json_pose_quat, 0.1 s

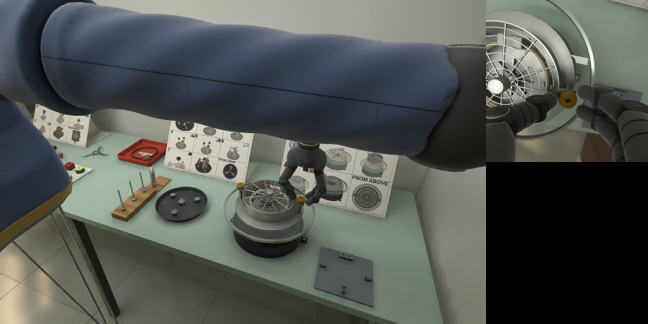R 536 -621 188, 0 0 -100, 15 -99 0, 27, tips 0 -25 176, 15 24 178, -15 24 178. Base. Camera -155 -699 725, 79 31 -53, 37 -93 0
{"arm": {"position": [0.536, -0.621, 0.188], "rotation": [0.002, 0.997, 0.076, -0.002], "gripper": 0.027, "thumb": [0.000, -0.025, 0.176], "index": [0.015, 0.024, 0.178], "middle": [-0.015, 0.024, 0.178]}, "base": [0.000, 0.000, 0.000]}

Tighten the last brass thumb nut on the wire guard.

{"arm": {"position": [0.536, -0.621, 0.189], "thumb": [0.000, -0.026, 0.176]}}
